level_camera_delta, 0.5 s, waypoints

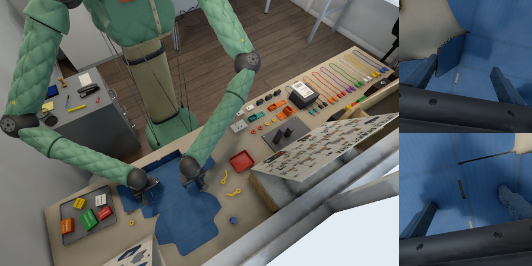R -298 1019 249, 0 100 0, -86 0 -50, 104. L -71 970 281, 0 100 0, -88 0 -48, 87. Base. Camera 1033, -4 87 49, 100 4 0

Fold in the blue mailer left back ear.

R500513502500500500500 L458483476479500540499 B500500500
